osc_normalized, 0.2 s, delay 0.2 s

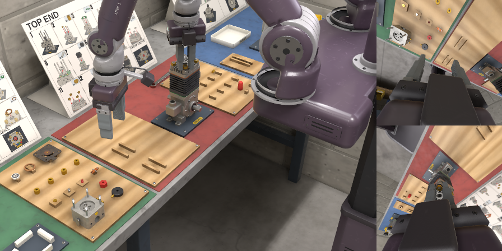R 421 24 1064, 0 0 -100, 67 74 0, 19. L 422 318 1034, 0 0 -100, 34 -94 0, 68. Base. Camera -291 1036 1771, 46 -66 -59, -82 -58 2

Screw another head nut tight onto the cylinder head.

[0.001, -0.002, 0.002, 0.011, -0.008, 0.035, 1.00, 0.000, 0.000, 0.000, 0.000, 0.000, 0.000, -0.44, 0.000, 0.000, 0.000]
